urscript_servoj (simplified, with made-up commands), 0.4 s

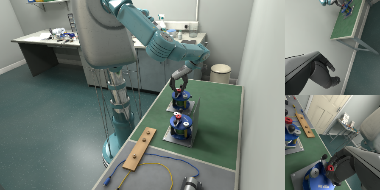R joints 29 57 -52 88 86 -97 -136, 275 -371 119, 1 0 -100, -93 37 -1, 15, tips 15 32 124, 24 61 125, 6 62 125. L joints 44 67 -64 104 73 -35 -39, 459 298 210, 31 14 -94, -42 91 0, 11, tips 16 -28 124, 16 -65 125, 6 -43 74. Torso joints 491. Base. Camera -156 -1148 656, 23 81 -53, 94 -33 -9
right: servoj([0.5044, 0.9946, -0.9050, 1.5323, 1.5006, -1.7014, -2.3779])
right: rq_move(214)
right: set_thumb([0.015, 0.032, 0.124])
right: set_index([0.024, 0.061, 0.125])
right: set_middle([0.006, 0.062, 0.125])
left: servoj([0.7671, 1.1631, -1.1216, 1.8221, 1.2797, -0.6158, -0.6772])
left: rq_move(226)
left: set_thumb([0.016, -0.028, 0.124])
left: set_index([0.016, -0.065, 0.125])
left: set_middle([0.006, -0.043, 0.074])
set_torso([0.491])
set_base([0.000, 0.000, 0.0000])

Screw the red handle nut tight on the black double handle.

right: servoj([0.2329, 1.1827, -0.7208, 1.5845, 1.8377, -1.2121, -1.8571])
right: rq_move(253)
right: set_thumb([0.017, 0.047, 0.119])
right: set_index([0.023, 0.054, 0.123])
right: set_middle([0.006, 0.056, 0.122])
left: servoj([0.7685, 1.1640, -1.1208, 1.8235, 1.2801, -0.6178, -0.6763])
left: set_index([0.015, -0.065, 0.125])
set_torso([0.490])
set_base([0.000, 0.000, 0.0001])
